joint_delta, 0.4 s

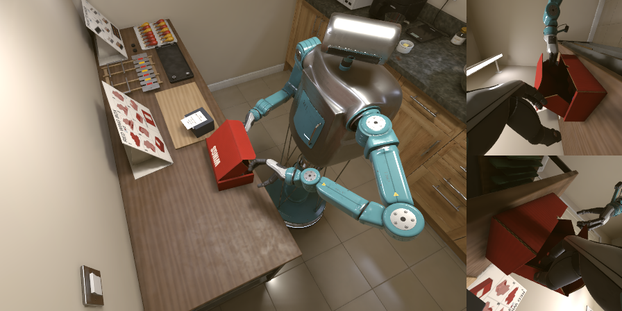R joints -7 20 -24 124 5 -16 -81, 462 -116 999, 99 -13 -3, 13 99 0, 0, tips 16 36 124, 24 49 125, 5 51 125. L joints 78 78 -102 138 -9 -21 34, 426 182 1040, 75 -9 -66, -16 94 -31, 58, tips 15 -11 125, 21 -84 126, 4 -84 125. Torso joints 365. Base. Camera 642 615 1897, -15 -54 -83, -96 28 -1

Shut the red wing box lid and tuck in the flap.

R501499500498501495501500t504518494i496487494m500499499 L657433518526879308554501t500501500i500499500m500499500 B500500500
